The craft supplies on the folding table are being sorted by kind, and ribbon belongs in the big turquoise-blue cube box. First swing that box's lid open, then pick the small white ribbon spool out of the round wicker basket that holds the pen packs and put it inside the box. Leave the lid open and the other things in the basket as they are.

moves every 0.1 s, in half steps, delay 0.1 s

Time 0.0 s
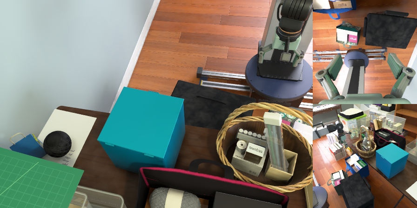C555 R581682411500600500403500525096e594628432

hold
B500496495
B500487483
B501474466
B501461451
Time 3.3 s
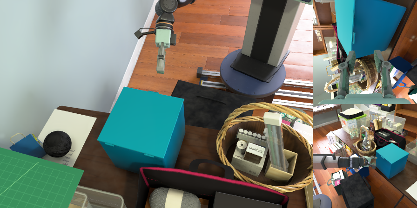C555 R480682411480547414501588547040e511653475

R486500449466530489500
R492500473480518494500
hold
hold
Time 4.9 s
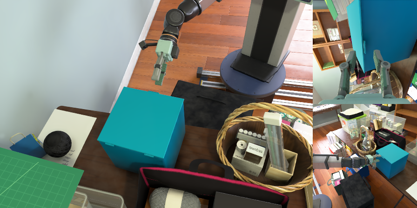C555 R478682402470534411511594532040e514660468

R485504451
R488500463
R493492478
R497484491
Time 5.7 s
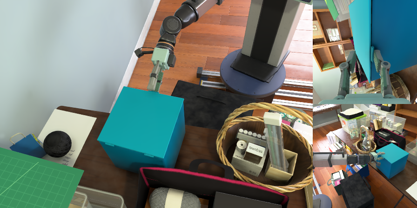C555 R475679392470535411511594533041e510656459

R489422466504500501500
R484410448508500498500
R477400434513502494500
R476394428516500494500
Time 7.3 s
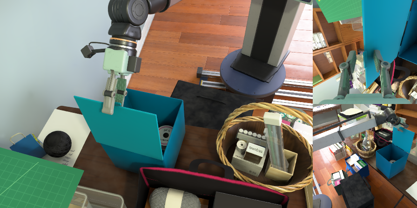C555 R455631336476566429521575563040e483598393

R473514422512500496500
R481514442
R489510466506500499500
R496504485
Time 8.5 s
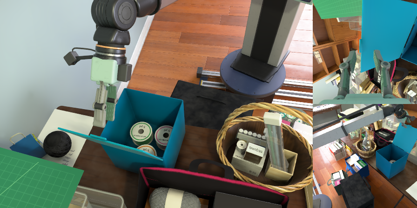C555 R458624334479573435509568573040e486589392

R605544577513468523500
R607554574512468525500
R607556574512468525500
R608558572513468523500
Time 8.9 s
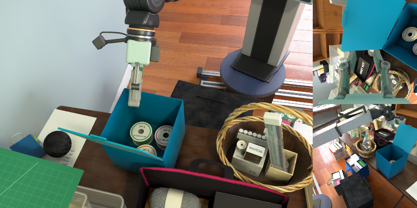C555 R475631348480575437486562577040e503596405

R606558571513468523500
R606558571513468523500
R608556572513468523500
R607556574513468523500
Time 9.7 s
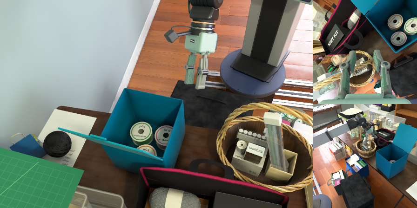C555 R510649371482578441444541572040e534610426

R613568540514464526500
R611570524515464527500
R608576498515464527500
R602576474515464527500
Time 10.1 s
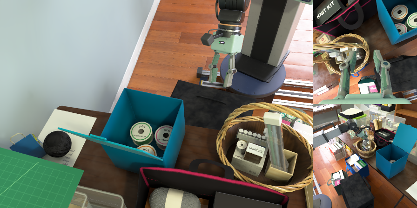C555 R530661379482580443424525560040e552620433

R596578451514464526500
R588572441513466523500
R571560444511472519500
R552544458508480513500
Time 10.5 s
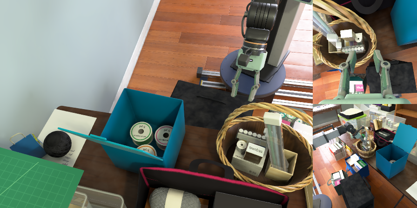C555 R547674372480582447411507544040e566630426

R530526477504488508500
hold
hold
hold
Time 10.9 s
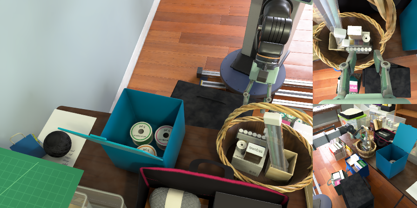C555 R553680367480583448407500536040e572634420

R489522481
R477546458500498500500
R469566443
R467570442503496499500
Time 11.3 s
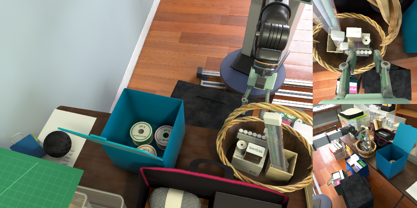C555 R550686361480583448406500535040e569640415

R477566456513498494500
R485562468524498490500
R490556479529500488500
R494548484527500492500
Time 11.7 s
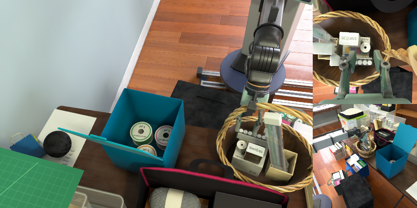C555 R547696355484588455406500534040e565645406

R494542487522500493500
R496540488518500495500
R496536492513500494500
R498534496511500495500
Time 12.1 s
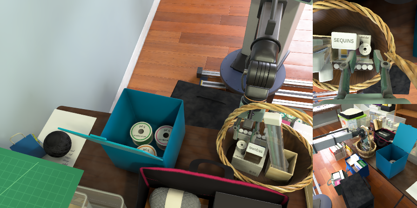C555 R546704353488594467406500534040e561650395

R499528497507500497500
R501524498507500497500
R501518498506500499500
R498514499
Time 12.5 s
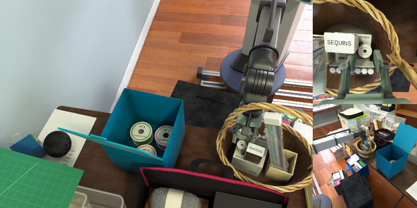C555 R546708352490595471406500534040e560653393

R498508499503500499500
R500506500
R500502500
hold
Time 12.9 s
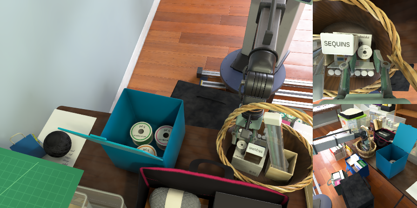C555 R546710352490596472406500534040e560654392

R500500500500500500488
hold
hold
hold
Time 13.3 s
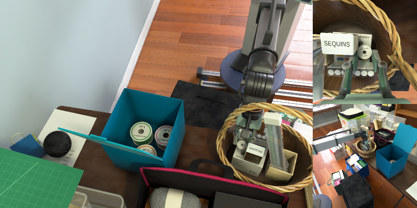C555 R546710352490596472406500534031e560654392

hold
R500500500500500500496
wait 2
R500492500497500501500
R501482503494500501500
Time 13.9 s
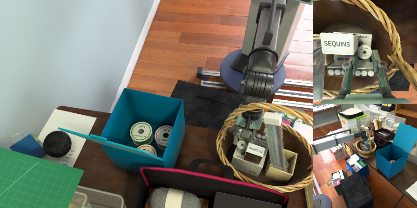C555 R546710352490596472406500534031e560654392

R501470503491500503500
R502460504489500505500
R503450509484500506500
R504442515477500509500
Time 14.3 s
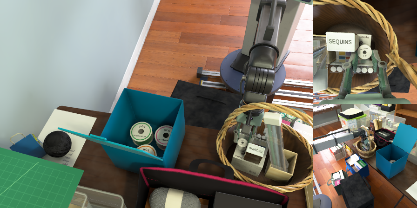C555 R546706353489594468406500534031e561651394

R505434521468500512500
R509428526462500513500
R519418544472502510500
R524412564
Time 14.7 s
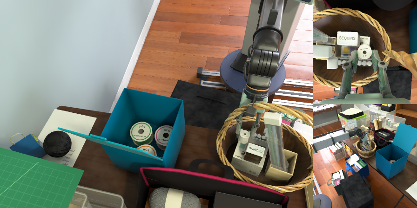C555 R548693356482585451406500534031e566644410

R506410581497502501500
R476416585507502497500
R435428579513502494500
R403444565516502494500
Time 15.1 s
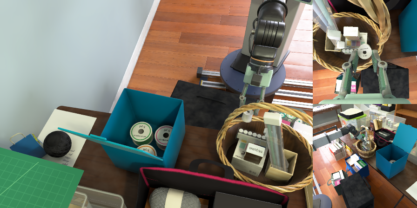C555 R547678370481584450406500535031e565631423

R381456548519500493500
R371466531519500493500
R366476513519500493500
R364484498519500493500
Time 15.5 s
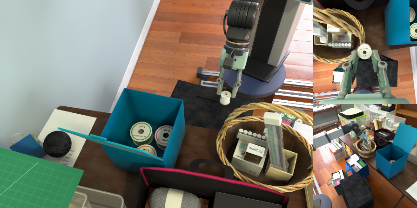C555 R528671378485590459407500535031e545622423

R364490484519500493500
R366494470519500493500
R367500461518500495500
R369504455516500494500
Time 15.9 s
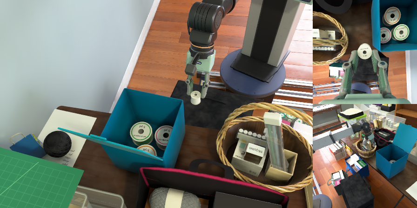C555 R507669376488594468406500535031e527619415

R368504452515502496500
R370504449515502496500
R372504450515500496500
R380504453515500496500
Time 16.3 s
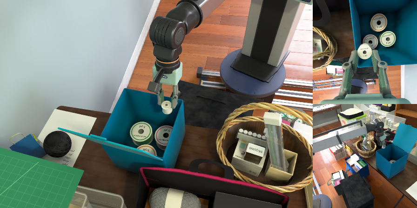C555 R484669368491597477407500536031e504618401

R399504464512500496500
R427504473
R460502485
R482500495503500499500
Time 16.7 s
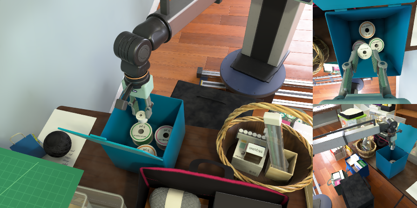C555 R466670361494599485407500536031e485617390

hold
hold
hold
R498526492496500502500
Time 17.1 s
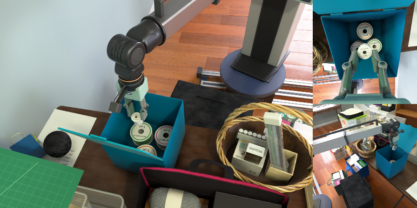C555 R464670361494599486407500536031e482617388

R494554484493500503500
R492584476491500503500
R490596472491500503500
R491606474491500503500
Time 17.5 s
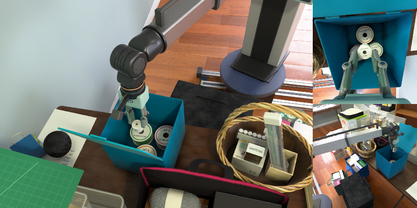C555 R463680358493598482407500536031e482624388

R492608476491500503500
R494612484491500503500
R498610489491500503500
R499606494491500503500
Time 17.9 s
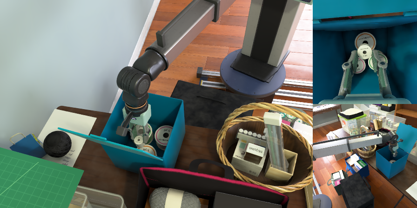C555 R462698354491597477407500536031e482641387

R498600499491500503500
R500584500
R500568500
R500550500
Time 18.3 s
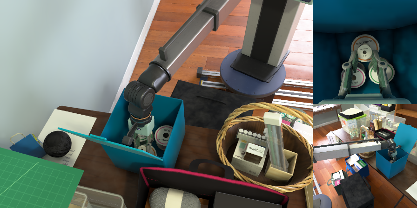C555 R461715354490596472407500536031e483657389

R500534500
R500522500
R500512500500500500515
R500506500
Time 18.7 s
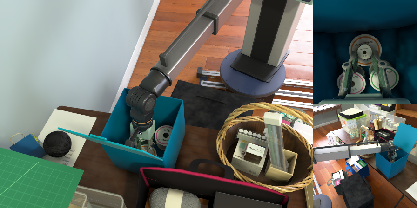C555 R461721354489595472407500536031e483664389

hold
hold
hold
hold
R502466501503500499500
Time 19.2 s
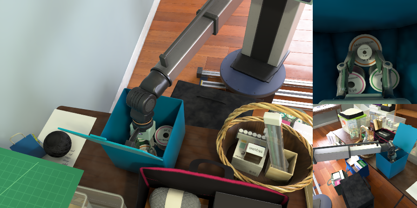C555 R461721354489595472407500536046e483665389

R501428503503500499504
R502390504506500499500
R501374506506500499508
R503366507507500497500
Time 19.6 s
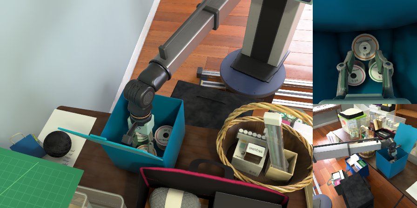C555 R462709354490596474407500536053e483656389

R504364512507500497505
R507366522
R513370535504500498508
R519378554504500498500
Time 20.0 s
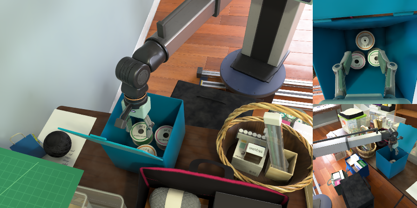C555 R463686357491597477407500536062e483634389

R524386569504500498509
R527398581504500498500
R528410584503500499505
R526430573503500499500
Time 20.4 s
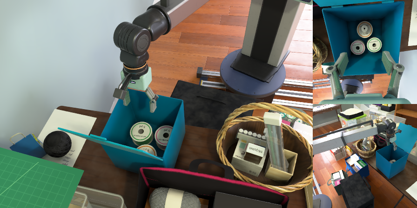C555 R467666368492598479407500536079e486616398

R518448556
R510472531
hold
R501498503
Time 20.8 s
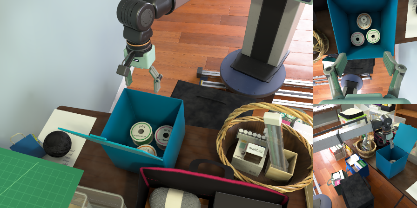C555 R470658377492598480407500536081e490607407

hold
hold
hold
hold
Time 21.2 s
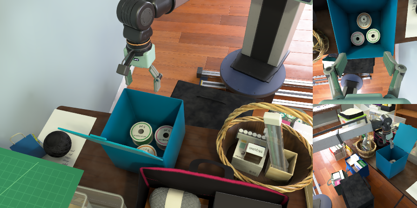C555 R470658378492598480407500536081e490607407

hold
hold
hold
hold
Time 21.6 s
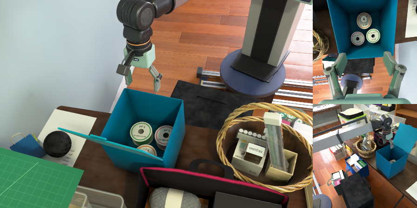C555 R470658378492598480407500536081e490607407

done
